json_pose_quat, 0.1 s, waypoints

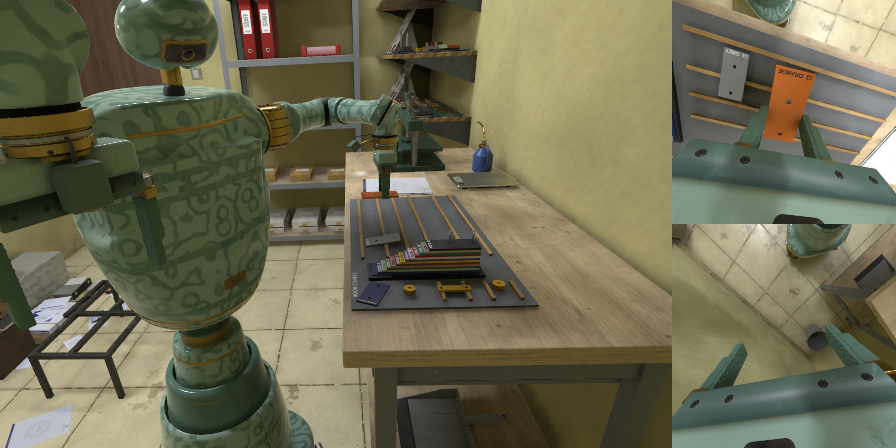R 385 -334 283, 0 0 -100, 0 100 0, 110. L 276 443 118, -1 0 -100, -59 81 0, 44. Base. Camera 753 -461 463, -53 75 -40, 82 56 -5
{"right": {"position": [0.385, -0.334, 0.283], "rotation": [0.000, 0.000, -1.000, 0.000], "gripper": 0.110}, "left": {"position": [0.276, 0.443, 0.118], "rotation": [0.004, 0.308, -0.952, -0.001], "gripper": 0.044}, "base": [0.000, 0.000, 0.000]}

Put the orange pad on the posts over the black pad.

{"right": {"position": [0.386, -0.334, 0.283]}, "left": {"position": [0.314, 0.423, 0.135], "rotation": [0.005, 0.316, -0.949, -0.005], "gripper": 0.035}}
